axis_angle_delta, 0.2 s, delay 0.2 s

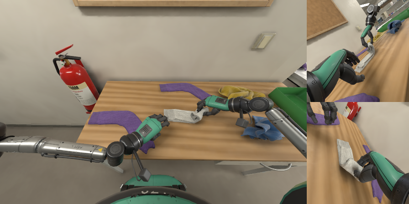R 435 -257 876, 14 13 -98, 64 74 19, 8, tips 16 39 122, 20 62 125, 4 62 124, -13 58 122, -28 60 109. L 338 -42 884, 41 -44 -80, -55 58 -60, 44, tips 15 -17 125, 21 -76 125, 4 -76 125, -13 -76 121, -28 -79 109. Base. Head 0 43. Camera 126 0 1316, 66 0 -75, 0 -100 0

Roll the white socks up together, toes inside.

right position: 0.6 1.1 0.9; rotation: -0.67 0.56 0.49 13.3; gripper: 0.0; thumb: 0.1 1.4 -0.5; index: 0.0 -1.1 -0.4; middle: 0.0 -0.4 -0.1; ring: 0.0 -0.1 0.0; little: 0.0 0.0 0.0
left position: -0.1 0.9 0.1; rotation: -0.01 0.05 1.00 1.0; gripper: 4.4; thumb: 0.0 0.0 0.0; middle: 0.1 0.0 0.1; little: 0.0 0.0 0.0
base: 0.0 0.0 0.0
